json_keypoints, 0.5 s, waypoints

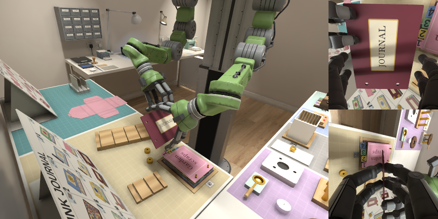R 510 38 188, 8 71 -70, -7 71 70, 0, tips 18 -6 146, 18 7 146, -18 7 146, -18 -7 146. L 581 82 161, 5 -72 -69, 8 69 -72, 126, tips 18 72 146, 18 -72 147, -18 -72 147, -18 72 147. Base. Camera 986 395 518, -69 -53 -49, -63 78 5
{"right": {"points": [501.0, -46.6, 273.0, 510.7, 30.9, 181.4, 509.3, 45.1, 195.4], "thumb": [18.4, -6.1, 146.2], "index": [18.4, 7.4, 146.1], "middle": [-18.4, 7.1, 145.9], "ring": [-18.4, -6.6, 145.7]}, "left": {"points": [575.2, 168.7, 243.9, 587.6, 132.3, 108.8, 575.2, 31.5, 213.8], "thumb": [18.5, 72.0, 146.4], "index": [18.4, -72.2, 146.9], "middle": [-18.4, -72.0, 146.8], "ring": [-18.4, 71.9, 146.7]}, "base": [0.0, 0.0, 0.000]}

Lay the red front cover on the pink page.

{"right": {"points": [500.9, -46.6, 273.3, 510.7, 31.0, 181.7, 509.3, 45.2, 195.7], "thumb": [18.4, 7.0, 139.6], "index": [18.4, -11.1, 136.6], "middle": [-18.4, -11.2, 136.4], "ring": [-18.4, 9.5, 137.7]}, "left": {"points": [575.0, 166.3, 242.5, 587.2, 126.6, 111.0, 575.7, 32.6, 208.7], "thumb": [18.5, 65.4, 146.4], "index": [18.4, -66.7, 147.0], "middle": [-18.4, -67.0, 146.8], "ring": [-18.4, 65.4, 146.8]}, "base": [-0.4, 0.0, 0.000]}
